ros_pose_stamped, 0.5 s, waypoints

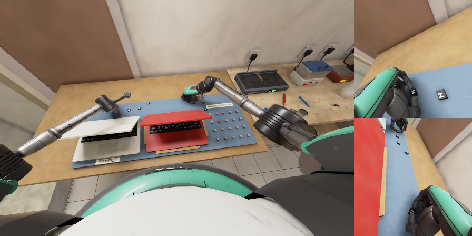R 557 -139 863, 1 -1 -100, 55 84 0, 4, tips 17 32 107, 18 60 109, 6 43 74, -10 40 66, -21 39 60. L 533 302 861, 1 0 -100, -86 -51 -1, 8, tips 18 -30 106, 19 -62 107, 6 -45 65, -10 -42 57, -22 -42 52. Base. Head -7 58. Camera 71 -8 1465, 53 -6 -85, -11 -99 0
right_pose: {position: {x: 0.5575, y: -0.1388, z: 0.8631}, orientation: {x: 0.286, y: 0.958, z: -0.002, w: 0.003}}
right_gripper: {position: 0.0043}
right_thumb: {thumb_x: 0.0174, thumb_y: 0.0322, thumb_z: 0.1069}
right_index: {index_x: 0.0181, index_y: 0.0597, index_z: 0.1086}
right_middle: {middle_x: 0.0061, middle_y: 0.0433, middle_z: 0.0740}
right_ring: {ring_x: -0.0100, ring_y: 0.0403, ring_z: 0.0659}
right_little: {little_x: -0.0213, little_y: 0.0392, little_z: 0.0596}
left_pose: {position: {x: 0.5327, y: 0.3021, z: 0.8605}, orientation: {x: -0.869, y: 0.495, z: -0.003, w: 0.004}}
left_gripper: {position: 0.0082}
left_thumb: {thumb_x: 0.0178, thumb_y: -0.0302, thumb_z: 0.1062}
left_index: {index_x: 0.0185, index_y: -0.0619, index_z: 0.1075}
left_middle: {middle_x: 0.0065, middle_y: -0.0450, middle_z: 0.0646}
left_ring: {ring_x: -0.0097, ring_y: -0.0416, ring_z: 0.0572}
left_little: {little_x: -0.0217, little_y: -0.0415, little_z: 0.0518}
base: {forward: 0.0000, left: 0.0000, turn_left: 0.000}
head: {pan: -0.114, tilt: 1.004}

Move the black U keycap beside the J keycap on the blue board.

right_pose: {position: {x: 0.5577, y: -0.1390, z: 0.8640}, orientation: {x: 0.286, y: 0.958, z: -0.002, w: 0.003}}
right_gripper: {position: 0.0000}
right_thumb: {thumb_x: 0.0183, thumb_y: 0.0371, thumb_z: 0.1046}
right_index: {index_x: 0.0191, index_y: 0.0546, index_z: 0.1063}
right_middle: {middle_x: 0.0062, middle_y: 0.0434, middle_z: 0.0688}
right_ring: {ring_x: -0.0099, ring_y: 0.0402, ring_z: 0.0603}
right_little: {little_x: -0.0206, little_y: 0.0398, little_z: 0.0553}
left_pose: {position: {x: 0.5324, y: 0.3017, z: 0.8923}, orientation: {x: -0.869, y: 0.495, z: -0.003, w: 0.004}}
left_gripper: {position: 0.0149}
left_thumb: {thumb_x: 0.0166, thumb_y: -0.0265, thumb_z: 0.1066}
left_index: {index_x: 0.0172, index_y: -0.0681, index_z: 0.1075}
left_middle: {middle_x: 0.0065, middle_y: -0.0440, middle_z: 0.0731}
left_ring: {ring_x: -0.0096, ring_y: -0.0389, ring_z: 0.0637}
left_little: {little_x: -0.0217, little_y: -0.0404, little_z: 0.0559}
base: {forward: -0.0001, left: 0.0000, turn_left: 0.000}
head: {pan: -0.113, tilt: 1.003}
